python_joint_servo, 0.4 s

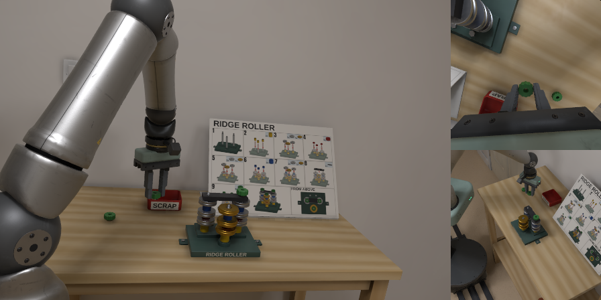R joints 5 29 33 106 -20 50 -37, 498 178 933, 0 0 -100, -97 26 0, 29. Torso joints 492. Base. Camera -213 -494 1319, 81 53 -25, 57 -81 12
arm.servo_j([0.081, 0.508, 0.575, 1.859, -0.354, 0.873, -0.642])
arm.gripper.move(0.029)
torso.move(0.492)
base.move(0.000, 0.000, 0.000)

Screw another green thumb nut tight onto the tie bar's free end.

arm.servo_j([0.351, 0.498, 0.772, 1.844, -0.417, 0.969, -1.479])
arm.gripper.move(0.018)
